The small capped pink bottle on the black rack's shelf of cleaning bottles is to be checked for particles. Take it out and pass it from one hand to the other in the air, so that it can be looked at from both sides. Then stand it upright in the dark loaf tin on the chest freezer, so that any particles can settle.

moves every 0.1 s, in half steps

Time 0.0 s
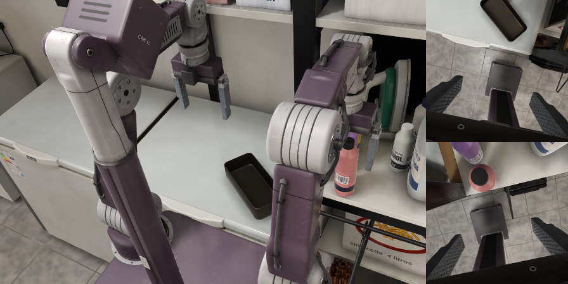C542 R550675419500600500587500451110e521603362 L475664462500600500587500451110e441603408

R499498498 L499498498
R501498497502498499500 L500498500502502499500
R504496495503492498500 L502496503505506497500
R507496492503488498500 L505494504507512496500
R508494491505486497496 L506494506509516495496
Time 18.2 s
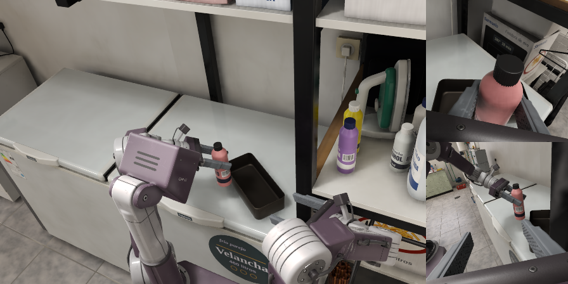C542 R517716422434532568572500569079e516658351 L481750504585551514516500401050e428677444

hold
L501496497
R502500496 L500494496
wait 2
L501498497
hold
L502498499
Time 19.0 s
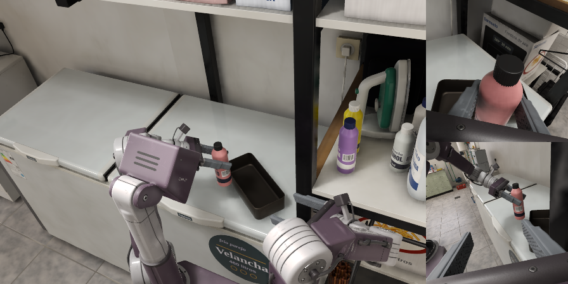C542 R518716422434532568572500569079e517658351 L481750504585551514516500401050e428676444

L510498501502498499500
L521500504502496499500
L542502513500494500500
L560506521500492500500
L578508527500488500500
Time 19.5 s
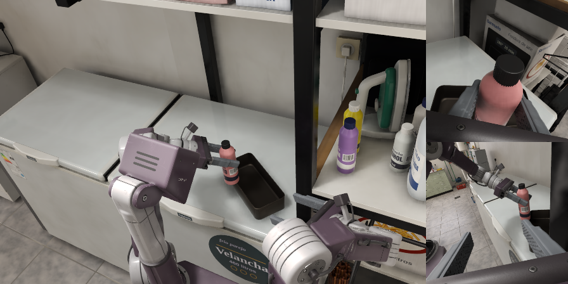C542 R518716422434532568572500569079e516658351 L489751507585550517520500402050e432677445

L584512530500488500500
L575528526500488500500
L558546520500490500500
R498498497 L531558510
L510562501
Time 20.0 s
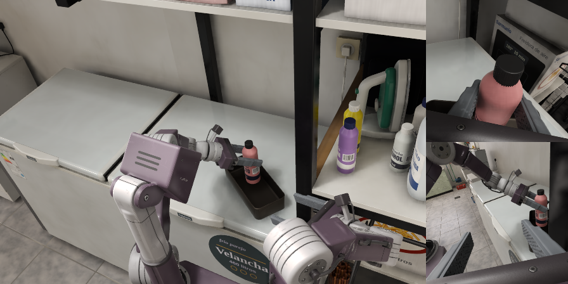C542 R518716422434532568572500569079e516658351 L506761513583551524528500404050e442683450

L499556498
L496546498
L498534497
L500526496
L500518496
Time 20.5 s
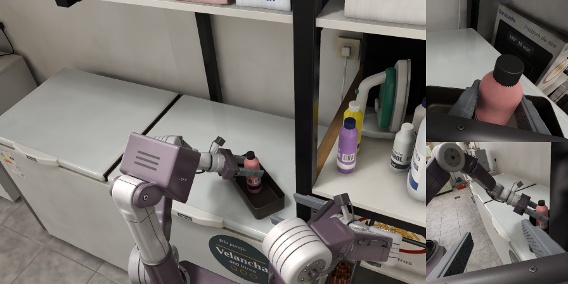C542 R518716422434532568572500569079e516658351 L506773513583550524528500404050e443690455

L499514498
hold
L497508499
L497508499500500500500
hold
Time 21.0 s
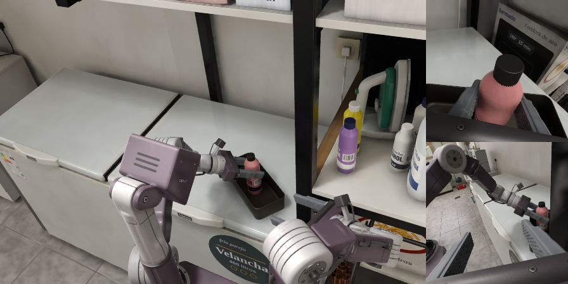C542 R518716421434532568572500569079e516658351 L506774513583550524528500404050e443691456

hold
hold
L499504498498500501530
L497500499
L492494498
L485486495
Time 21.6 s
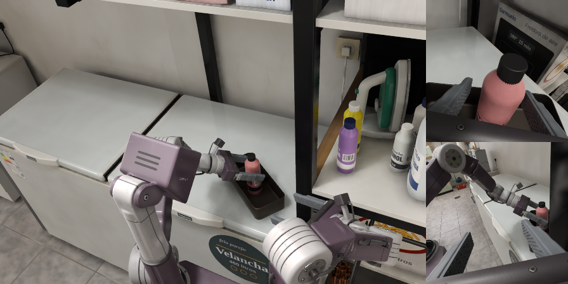C542 R518716422434532568572500569079e516658351 L505773513583550524528500404080e442691456

L472476488
L456468484
L441458481
L430452478
L426446476
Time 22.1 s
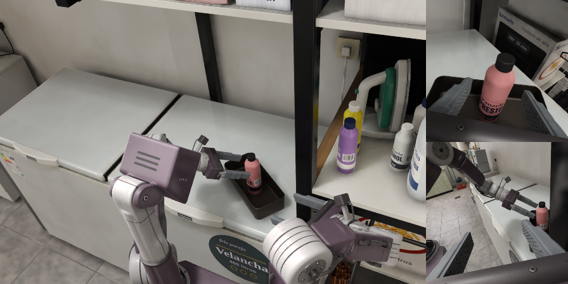C542 R518716422434532568572500569079e516658351 L491764509583550525528500404080e435683451

L427446478
L437454479
L451464482
L465476488
L478484494
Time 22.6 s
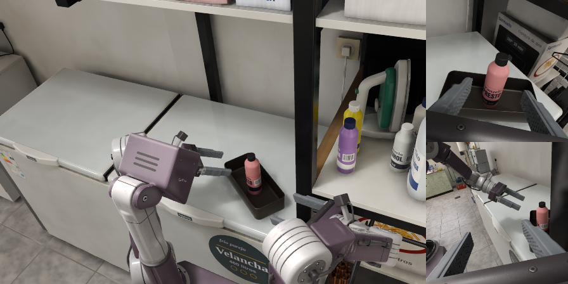C542 R518716422434532568572500569079e516658351 L477754504583550524528500404080e427676443

L491492496
hold
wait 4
L500500500
hold
hold
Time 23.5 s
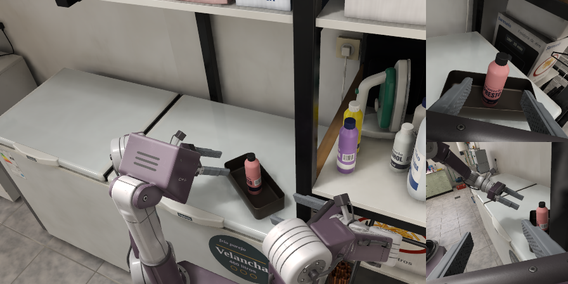C542 R518716422434532568572500569079e516658351 L477754504583550524528500404080e427675443

hold
hold
hold
hold
hold
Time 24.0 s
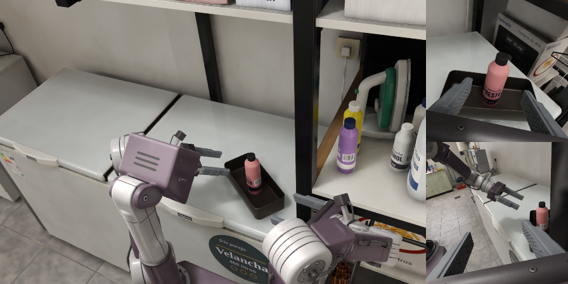C542 R518716422434532568572500569079e516658351 L477754504583550524528500404080e427675443

done
